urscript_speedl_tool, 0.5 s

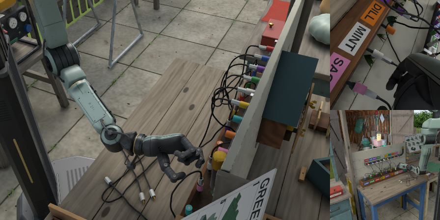R 81 816 625, 59 8 -80, 80 -12 58, 22, tips 22 28 129, 22 84 131, 8 53 90, -13 48 80. Base. Camera 980, 0 68 74, 100 0 0

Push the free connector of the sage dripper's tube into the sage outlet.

speedl(in_tool([0.017, -0.154, -0.036, 0.93, 0.25, 0.46]), a=5)
rq_move(209)
set_thumb([0.000, 0.000, 0.000])
set_index([0.000, 0.000, 0.000])
set_middle([0.000, 0.000, 0.000])
set_ring([0.000, 0.000, 0.000])
set_base([0.000, 0.000, 0.000])
